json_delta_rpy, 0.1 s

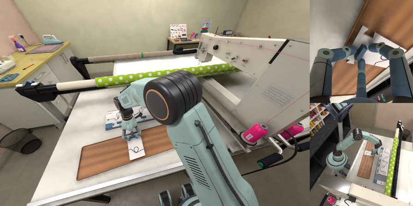R 401 248 28, -24 -2 -97, -97 -7 24, 31, tips 0 -20 144, 22 13 147, -22 13 147. Base. Head -14 44. Camera 54 190 631, 70 -17 -70, -24 -97 0

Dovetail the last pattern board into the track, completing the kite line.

{"arm": {"grip": 0.24, "thumb": {"thumb_x": 0.0, "thumb_y": 2.8, "thumb_z": 0.0}, "index": {"index_x": -3.0, "index_y": -1.4, "index_z": 0.0}, "middle": {"middle_x": 2.9, "middle_y": -2.0, "middle_z": 0.0}}}
